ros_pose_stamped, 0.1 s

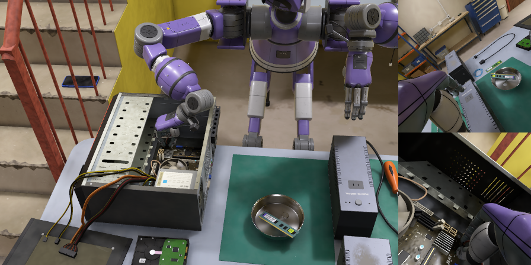R 487 -373 30, 0 -9 -100, -1 -100 9, 1, tips 15 35 124, 16 59 125, 7 44 65, -10 41 57. L 551 176 310, 0 0 -100, -100 0 0, 96, tips 15 12 123, 21 -106 124, 4 -106 125, -13 -107 122. Camera 1593 -17 1194, -70 -15 -70, -15 99 -7
right_pose: {position: {x: 0.4870, y: -0.3730, z: 0.0301}, orientation: {x: 0.999, y: -0.003, z: -0.001, w: 0.046}}
right_gripper: {position: 0.0013}
right_thumb: {thumb_x: 0.0150, thumb_y: 0.0351, thumb_z: 0.1237}
right_index: {index_x: 0.0157, index_y: 0.0591, index_z: 0.1254}
right_middle: {middle_x: 0.0067, middle_y: 0.0438, middle_z: 0.0653}
right_ring: {ring_x: -0.0101, ring_y: 0.0413, ring_z: 0.0573}
left_pose: {position: {x: 0.5510, y: 0.1762, z: 0.3095}, orientation: {x: 0.708, y: -0.707, z: 0.000, w: 0.000}}
left_gripper: {position: 0.0960}
left_thumb: {thumb_x: 0.0151, thumb_y: 0.0120, thumb_z: 0.1231}
left_index: {index_x: 0.0211, index_y: -0.1057, index_z: 0.1242}
left_middle: {middle_x: 0.0040, middle_y: -0.1062, middle_z: 0.1253}
left_ring: {ring_x: -0.0125, ring_y: -0.1069, ring_z: 0.1216}

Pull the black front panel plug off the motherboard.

right_pose: {position: {x: 0.4870, y: -0.3730, z: 0.0341}, orientation: {x: 0.999, y: -0.003, z: -0.001, w: 0.045}}
right_gripper: {position: 0.0000}
right_thumb: {thumb_x: 0.0159, thumb_y: 0.0448, thumb_z: 0.1205}
right_index: {index_x: 0.0174, index_y: 0.0469, index_z: 0.1213}
right_middle: {middle_x: 0.0067, middle_y: 0.0448, middle_z: 0.0632}
right_ring: {ring_x: -0.0101, ring_y: 0.0423, ring_z: 0.0563}
left_pose: {position: {x: 0.5510, y: 0.1762, z: 0.3093}, orientation: {x: 0.708, y: -0.707, z: -0.001, w: 0.000}}
